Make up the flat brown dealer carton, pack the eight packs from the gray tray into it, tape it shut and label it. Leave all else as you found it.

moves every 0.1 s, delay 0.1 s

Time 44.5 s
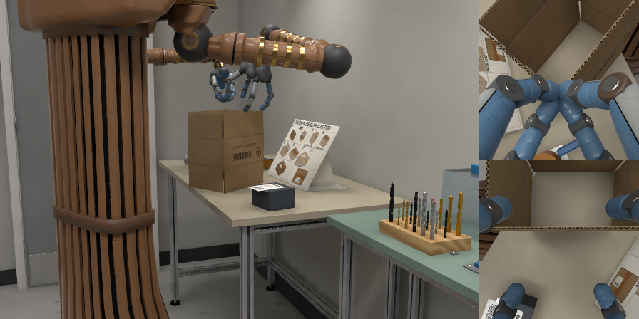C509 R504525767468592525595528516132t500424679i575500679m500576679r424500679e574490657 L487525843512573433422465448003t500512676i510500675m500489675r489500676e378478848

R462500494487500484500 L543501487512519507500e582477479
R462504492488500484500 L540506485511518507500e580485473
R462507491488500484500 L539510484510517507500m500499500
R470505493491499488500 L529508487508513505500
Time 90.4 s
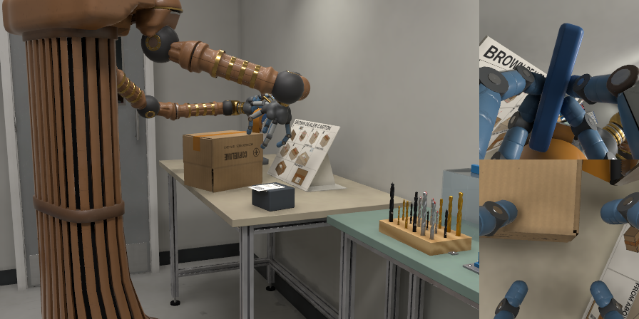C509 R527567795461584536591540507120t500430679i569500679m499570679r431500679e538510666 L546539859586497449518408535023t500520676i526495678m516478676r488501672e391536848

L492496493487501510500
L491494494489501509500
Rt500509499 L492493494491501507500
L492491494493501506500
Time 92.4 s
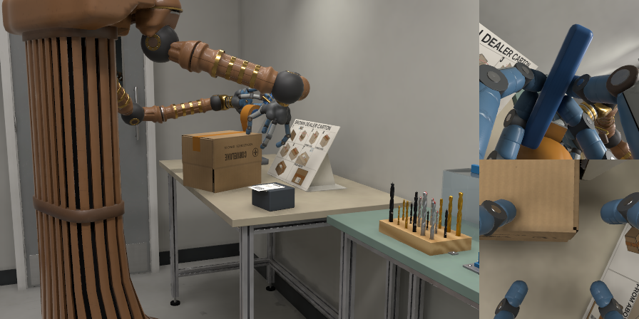C509 R526567795460585536592540507121t500429679i569500679m499570679r431500679e538511666 L531528844584493447514408535022t500520676i528497679m522478675r492501670e372545849

L489490489503501497500e495504498
Rt500515499 Le499500500
L499499499497500502500
L499499499
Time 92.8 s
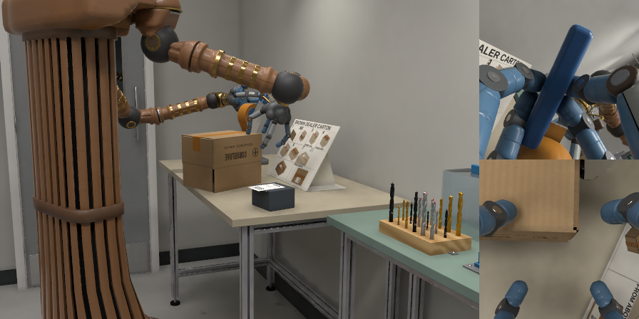C509 R526567795460584536591540507121t500430679i569500679m499570679r431500679e538511666 L526524840583490446506404526022t500520676i528497679m522478675r492501670e369548847

Rt500510499i497500500m501497500r503500500 L500498500
Ri492500500m501492500r508500500 L507497509499500502500
R499506500t500513500i488500500m500488500r512500500 L513496518502500500500
R499501500t500512500i488500500m500488500r512500500 L509503520507499496500e516490503
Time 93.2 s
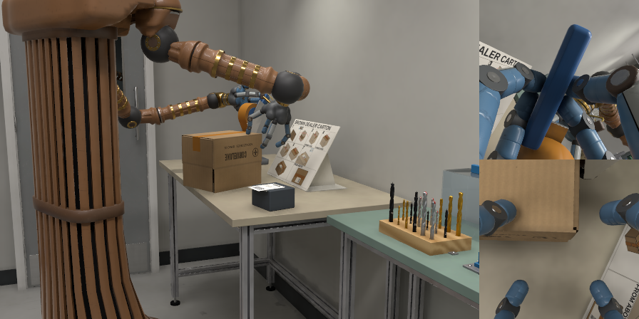C509 R526567795460584536591540507118t500429679i566500679m500567679r434500679e538511666 L528524841583490446506404526022t500520676i528496678m520478676r491501670e371547848

R499494499500500495500i488500500m500488500r512500500 L500512518513498492500e509499498
R498487497502498495500t500512500i488500500m500488500r512500500 L490520515519497488500e501509492
R497481495505496496500t500512500i494500500m500489500r510500500 L483526513523497485500i474506485e496513489
R497478492507494498500t500513500i495500500m500495500r505500500 L478529510526497484500e494515487
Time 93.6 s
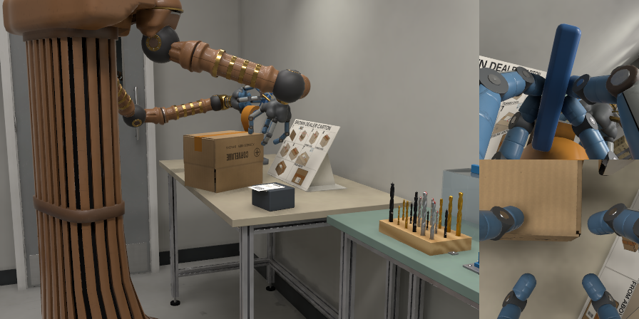C509 R527565794462585536592537509092t500440679i551500679m500552679r449500679e538509665 L529529849583491445493400506023t500520676i525494678m514478677r489504671e374547847

R497479490509492500500t500509500i499500500m500499500r501500500 L476530509528498484500e494513489
R497484489511490501500t500507498i487500497m500489497r512500497 L478530508529500487500m488525485r513495492e495506496
R497490489512489501500t500503500i497500500m500498500r502500500 L480528508529502491500e496499503
R496495488512489500500t500506498i494500498m500494498r506500498 L482525509528504495500i477508486m492525485e496491510
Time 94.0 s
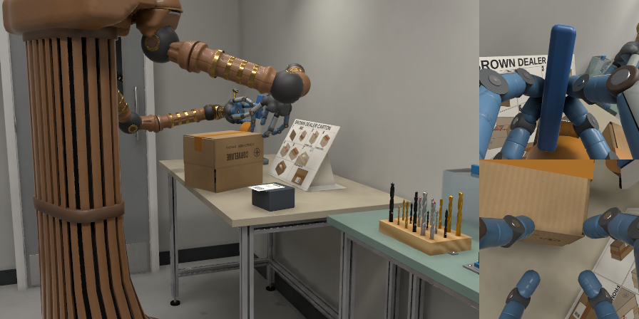C509 R526556791459580543591534525072t500452679i545500678m500544678r456500678e536511658 L520543854583494445470412464023t500520676i524493677m512478677r488505672e370554842

R495498487513489500500t500513496i486500495m500486495r514500495 L483522508528506499500i477509487r515493491e497485515
R493502487513489500500t500500501i503500501m500503501r496500501 L484519507528507502500e498480519
R491505486513490500500m500508503 L485517505528509504500t499486492i478510488m494524486r516492490e499476521
R491507486514491500500 L486517506528511506500e503473522
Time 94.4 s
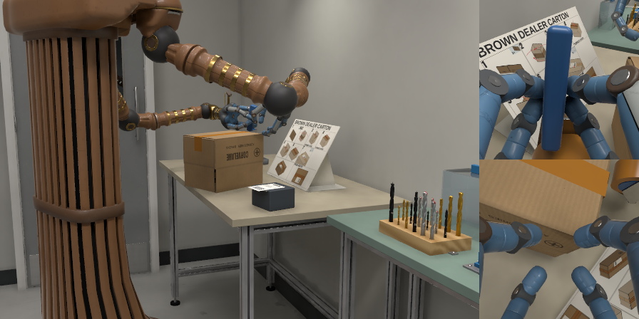C509 R524555786451571550585526546053t500462676i535500676m500534675r466500676e530520650 L513554857579515440462436433022t500520676i523493677m511478677r487505672e367550846

R491507486514491499500r496500501 L486517506527512506500t499486492i479512488m495523486r517491489e505473521
R491507487514491499500 L486517506526513505500e506473520
R490507487514491499500 L486517506525515505500e508472518
R490508486514492499500 L487517506525516506500t499486492i479514488m496522486r518490487e512472516
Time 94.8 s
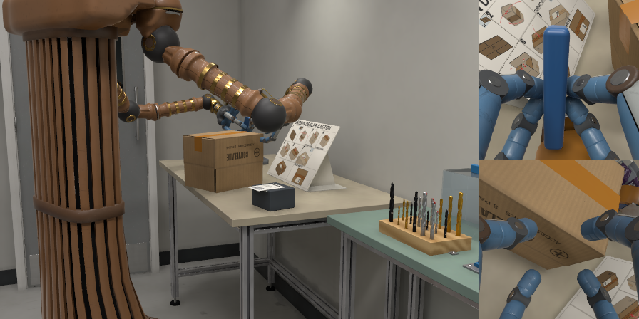C509 R521557780444560558578513561070t500455679i544500679m500544679r456500679e520533644 L507564860566545440452464420021t500520676i523492676m511479676r487505673e366540855

R491508486514493498500 L487517505524518506500t499486492m497522487e514472513
R491508488515493498500 L487516505523519506500t498487492i480515489r519489486e516472512
R491509490515493498500 L487516505522520507500t498487492m497521487e517473509
R492512492514493498500 L487518505520521507500t498487493i480516489e520474507
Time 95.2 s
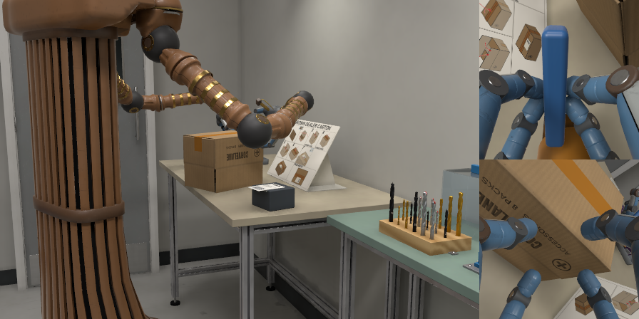C509 R517561774439547563570496571070t500455679i544500679m500545679r456500679e509545640 L501573862547570446433488427020t500519676i523492676m512480676r486505673e371529861

R492513494515494498500 L487518505519522508500t498487493i480517489m497520488e522474505
R492515497515495497500 L487518506518523508500t498487493r520488485e524476503
R492516498515495497500 L488517504517524508500t498487492e525478500
R493515499516495497500 L488517504516524509500t498487492i479518488
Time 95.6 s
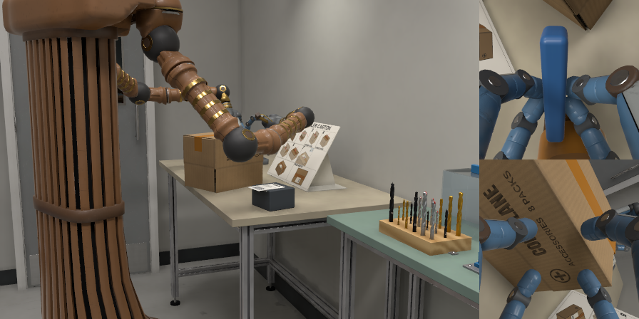C509 R514566772435535567563476574070t500455679i544500679m500545679r456500679e498556641 L495583865522587456413498451019t500519676i523492677m513481676r486505673e379519863

R493516499516496497500 L488518504515523510500t498488493r521488484
R493516499515497497500 L489522504513521509500t498488493i479519488
R492516500515497497500e485514512 L490526503510519508500t497488493m495519489
R492516500516497497500 L492528501507514507500t497487493i478519488m495518490
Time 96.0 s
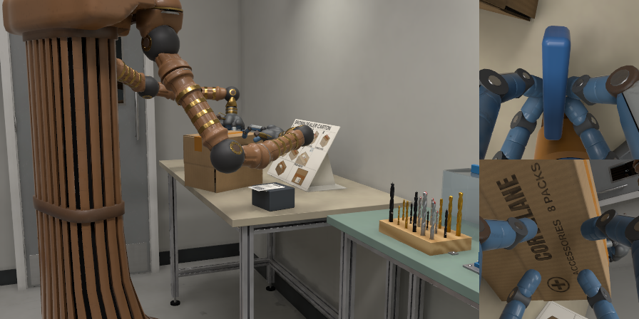C509 R511573772432520570557455569070t500455679i544500679m500545679r456500679e488565645 L489592868497596472402492483018t500519676i524493677m514481675r487505673e390513862

R493516499516498496500 L494528500505510505500t497487492m494517490
R493515500514499496500 L496527500503506503500t497486492i477518487m493516491
R493513500512499497500 L497524499503503500500t498489494i481509490m495511494r515496490e509506493
R494510500510499498500 L497518499502501500500t499496498i493504497m497503499r505496497
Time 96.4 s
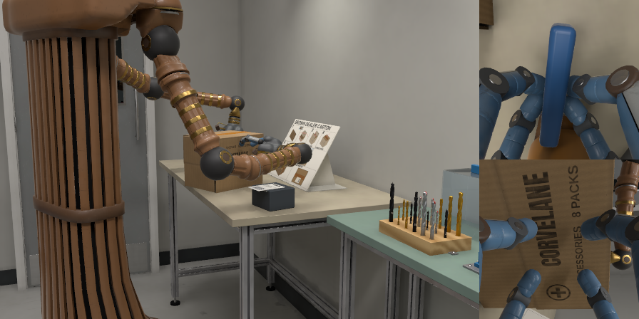C509 R508580772430507572553437557070t500455679i544500679m500545679r456500679e480571651 L487605869486597480401486499018t500520676i525495678m516483674r488505671e397516857

R496507500508499498500 L498511500t500501500i500499500m499499501r499499501
R497503500 L499505499i500500499m499498501r498499501
Lt500502499i500500499m498498500r497499501
Lt500502499i501500499m498498500r496499500
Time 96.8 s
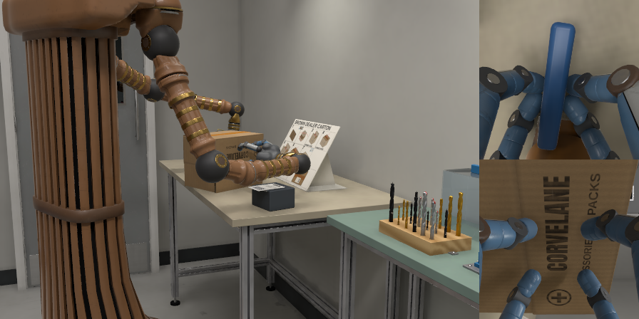C509 R507583772430500571550429549070t500455679i544500679m500545679r456500679e477574654 L486611869486597482401486499021t500522677i528494679m518481674r488506671e397517856

Lt500506500i504501500m496493501r491498502
Lt500510502i507504500m495488503r486497505
Lt500509502m488486504r486496506
Li502503500m488492503r489497504
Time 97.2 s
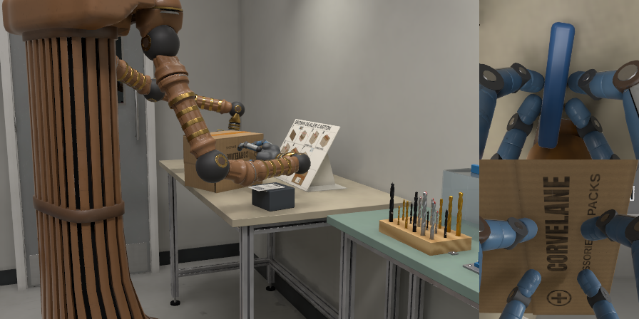C509 R507583772430500571550429550070t500455679i544500679m500545679r456500679e477574654 L487611869486597482401486499035t500529677i532496678m514474676r479504674e397517856

Li500502501m491497502
Lr496499501
Lm495500500
Lm495501500
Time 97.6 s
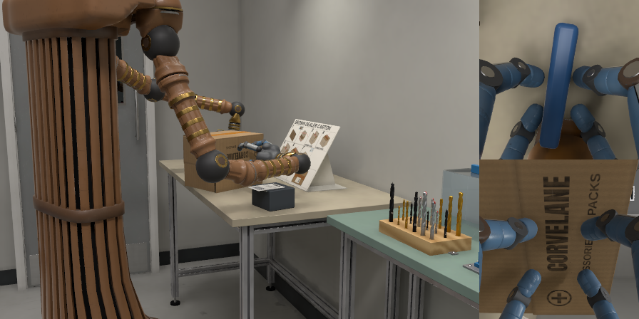C509 R507583772430500571550429550070t500455679i544500679m500545679r456500679e477574654 L487611869486597482401486499049t500534678i534499679m503466679r468501678e398517856

hold
hold
hold
L496482497498499497500t500507501i506500500m498494500r493500501
L493465493495499494500t500513501i511500500m498487500r488500501
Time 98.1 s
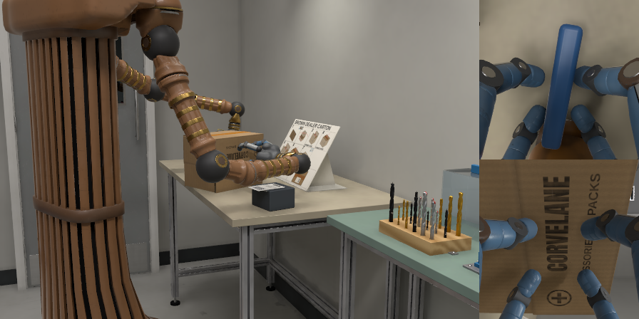C509 R507583772430500571550429550070t500455679i544500679m500545679r456500679e477573654 L487611869486597482401486500048t500534678i534500679m500466679r467500678e397517856

L489465488491499491500t500513500m500488499
L485475483488499488500t500505500m502494500e460510512
L482483479485499484500t500499500m502499500e451521508
L481488476482498482500e446533500
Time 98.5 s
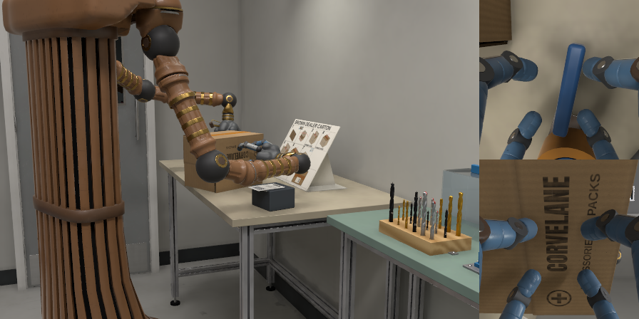C509 R507583772430500571550429550070t500455679i544500679m500545679r456500679e477573654 L483598864499596471400499499073t500547679i544500679m499454679r456500679e382518863

L480492474481498481500e447541491
L480492473481498480500e449544483
R499500500 L480492472482498479500e451545475
L480493472482497479500e456546468
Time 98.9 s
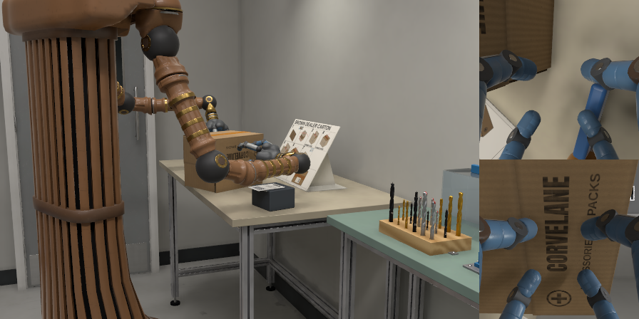C509 R507583772430500571550429550070t500455679i544500679m500545679r456500679e477574654 L476593852526582448404526493070t500545679i545500679m500455679r455500679e357535860

L480493472482497479500
L481493472483497479500
L481493472483497479500
L481494471483497479500
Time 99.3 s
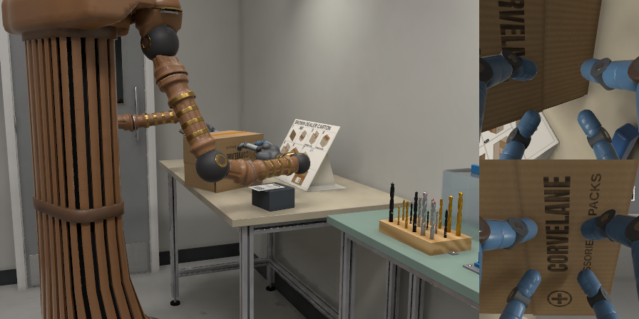C509 R507583772430500571550429550070t500455679i544500679m500545679r456500679e477573654 L468589840550555433417551479070t500545679i545500679m500455679r455500679e338555843

R499499499 L482494472484497479500e485540442
L483494472485496480500e492535441
L484495474486496482500
L486495476487497483500
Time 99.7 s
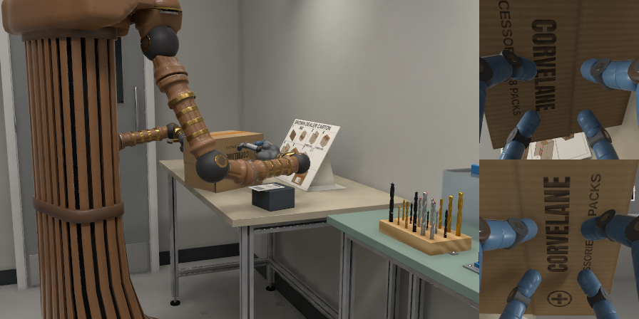C509 R507583772430500571550429550070t500455679i544500679m500545679r456500679e477574654 L461585828567520428437567460070t500545679i545500679m500455679r455500679e330574817

L492497485492499489500
L497498494
hold
hold
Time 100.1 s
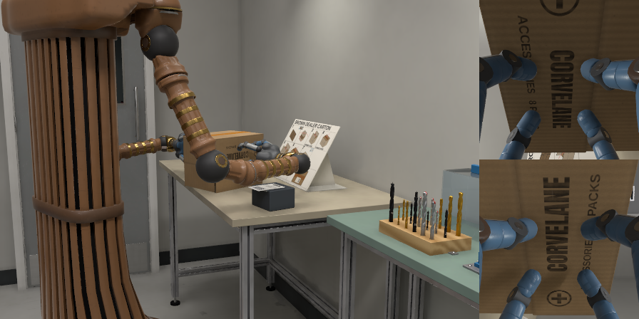C509 R507583772430500571550429550070t500455679i544500679m500545679r456500679e477574654 L458583821571500430450571450070t500545679i545500679m500455679r455500679e332581799

hold
hold
R492501502500501500500 L504501495500502500500
R486503505500503500500 L510503492500503500500
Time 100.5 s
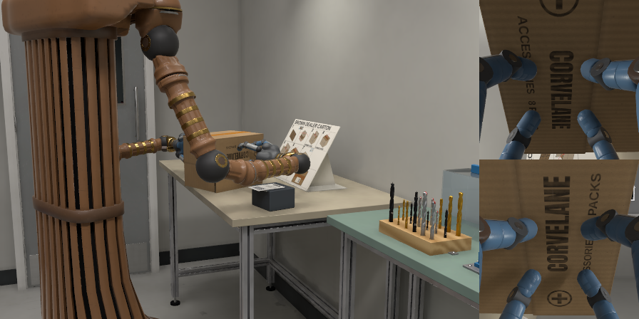C509 R507583772430500571550429550070t500455679i544500679m500545679r456500679e477574654 L458583822570500429450571450070t500545679i545500679m500455679r455500679e332580800

R487502506e486506501 L510503492500502500500
R491499505500501500500e494502500 L506500493499501500500
R495488503497501504500e501498497 L502488495496500504500
R496476503493500508500e506496495 L501475495493500508500
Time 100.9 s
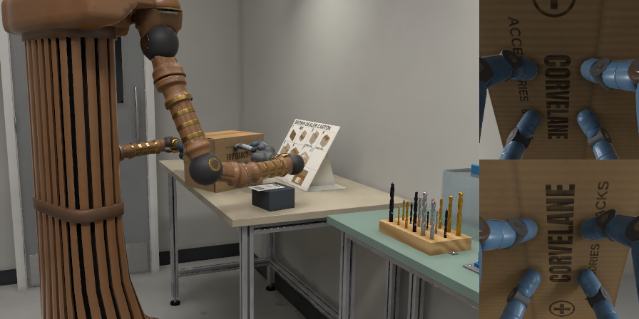C509 R503584774432500573552429548070t500455679i544500679m500544679r456500679e472576655 L462584819568500427448570452070t500545679i545500679m500455679r455500679e334580803

R496473503490499510500i501500500 L500473494491500510500i500501500
R496477503489499512500 L500478494488500511500e495497507
R497482503488500513500t500501499 L500482495487500512500m501500500
R497485504487500514500 L500484495487500513500
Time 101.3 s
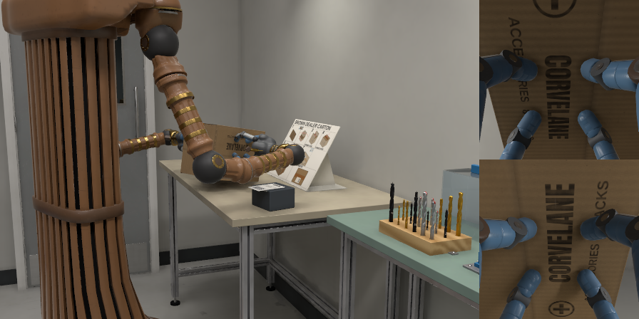C509 R503574774431500573560445558070t500455679i544500678m500544679r456500679e475573651 L461574819569500427439555443070t500545679i544500679m499455679r455500679e331579805

R497487504487499514500 L500486495486499513500r501500500
R497489503487499514500i501501501e513493495 L500488495486499513500i501500501
R497491503487499514500e512492495 L500490495486500513500m501500501r502499500
R496492503487499514500m500501500e511493497 L500492495486500513500
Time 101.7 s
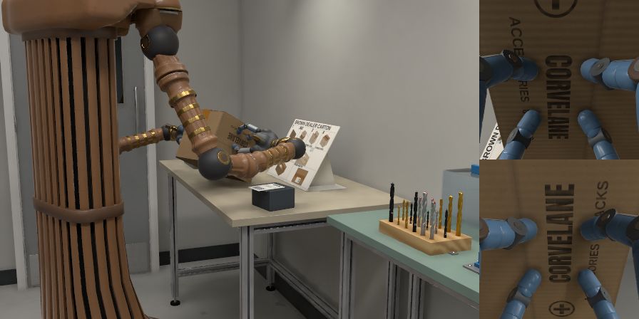C509 R503569775430500572569471567069t500455678i544500678m500544679r456500679e480571649 L461569819570501429431529433070t500545679i544500679m500455678r454500679e329578806

R496494503486499513500e511493497 L500494495486499513500i502500501
R496495503486499513500t500500501e512493497 L500495495486499513500i502500500
R497497503487499513500i502501502m500501501e512492498 L500496495486500513500
R497499503486499513500m500501501 L500498495486500513500
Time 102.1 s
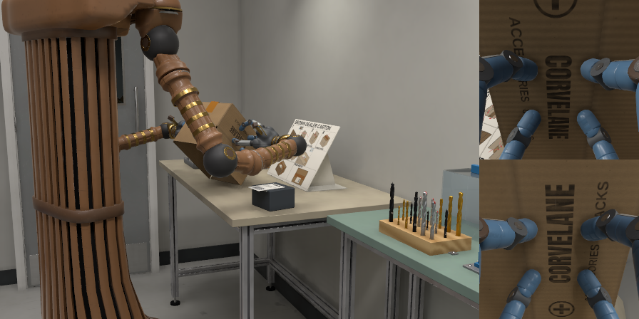C509 R503566775429500571571500571069t500456678i544500678m500545678r456500679e485567646 L461567818571500430430499429070t500544679i544500679m500455679r456500679e327577807

R497500504486499514500 L500499495486499513500t500501500e496498503
R497500504486499513500 L500500495486499513500m501500500e495498504
R496501503486499513500 L500501494486500512500e496498503
R496503503486499513500i503500501 L500502494486500512500
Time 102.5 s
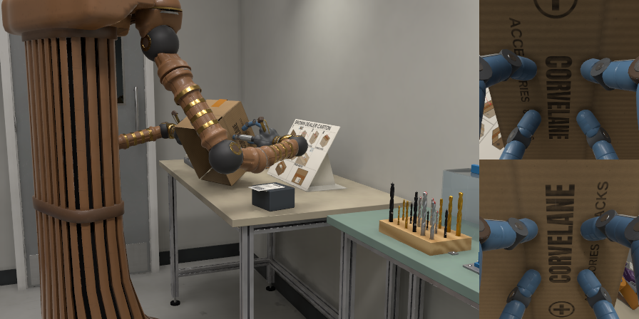C509 R504566776428500570567529569069t500456679i544500679m500545679r455500679e489564645 L461567818572501431434470431070t500544679i545500679m500455679r456500679e324576809

R496504504486499513500 L500503495486499513500t500501500i500500501r499500500
R497504504486499512500 L500503495486499513500
R497504503485498512500t500499500e514490500 L500504495486500512500
R496504503485498513500e514490500 L500504495486500512500
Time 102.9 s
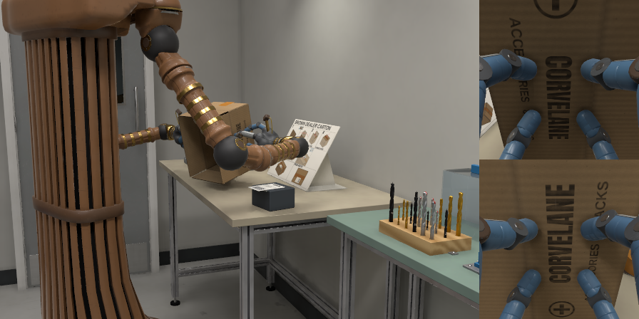C509 R504568776427500569557555561069t500456679i544500679m500545679r455500679e493561644 L460568818573500432444444439070t500545679i545500679m500455679r456499679e321575809

R496504504486499513500i504500501e512491501 L500503495486499513500r500501500
R496504503486499513500 L500503495485499513500r500501500
R496503503485498512500 L500503495485500512500
R496503503485498512500 L500503495486500512500t500499500
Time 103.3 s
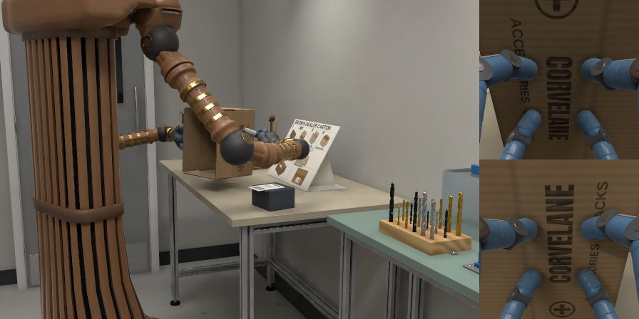C509 R505570776426500568543577547070t500455679i544500679m500545679r455500679e498557643 L460570818574500433458423453070t500545679i544500679m500456679r455499678e319574810

R497503504486499512500i504500501 L501502495486500513500
R497503503486499513500 L501502495485500513500m501499501e496496508
R496503503485498513500 L500503495485500512500m501499501e496496507
R496503503485498512500 L500503495486500512500r499501501
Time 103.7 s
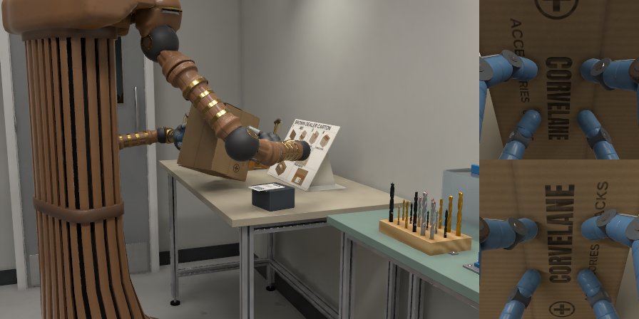C509 R505572777425500567525592529070t500455679i545500679m500545679r455500679e502554643 L460572817575500434475407471070t500544679i544500679m500455679r456500678e316572812

R496503503486499512500e513490503 L500503495485500512500i502500500
R496504503486499512500 L500503495485499512500t500501500
R496503503485499512500m499501500 L500503495485499512500
R496503503485499513500t500499501 L500503495485500511500
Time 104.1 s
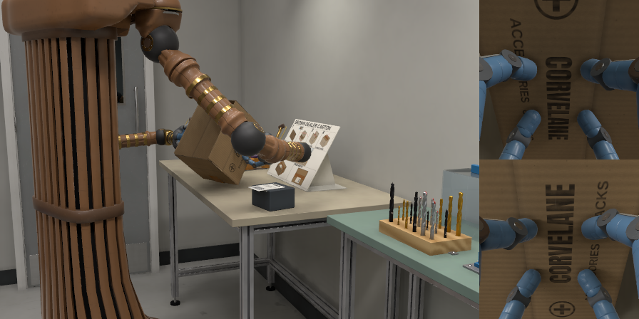C509 R505574777424500566507599508070t500455679i545500679m500545679r456500678e507550644 L459574817576501435494400492070t500544679i545500679m500455679r456500679e313571814

R496504503485499513500e502502509 L501504496485500511500
R496505503486499512500e499505509 L501504496485499512500
R496505503486499512500e504499508 L500504495485499512500i500501501
R496505503485498512500i502500501e503501508 L500504496485499512500t500500501
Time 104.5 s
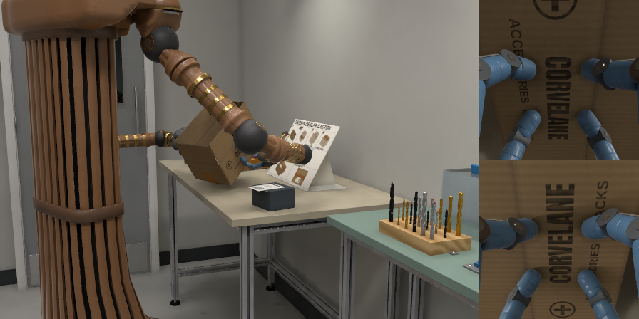C509 R506576778424500565487598485070t500455679i546500679m500545679r456500678e508549645 L459576817577501436513402515070t500545678i546500679m501455679r456500679e311569816

R496505503485498512500r499501501e500505509 L501505496485499512500
R496505503485499512500i501500501e502502508 L501505496485499511500
R495506503485499511500t500498500 L501507495485499511500r498501501
R495509503486499511500m499500501r498500501e503501509 L501509495486500511500t500501500
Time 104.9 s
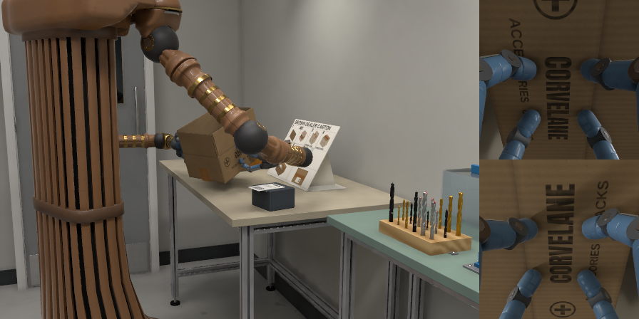C509 R506579778423500564470588464070t500456679i546500679m500545679r456500679e508549647 L459579817578500437530412536070t500544679i545499679m501455679r456500679e309567819

R496515503488499510500e496509512 L501514495488500509500i500501500r498500501
R496520503490499508500e496510514 L501520496490500507500m499500500
R495525503493499505500t500501500i501500500m501500500e499508515 L501525496492500506500i500501500
R495527502496499503500i500501500e499507515 L501527496495500504500
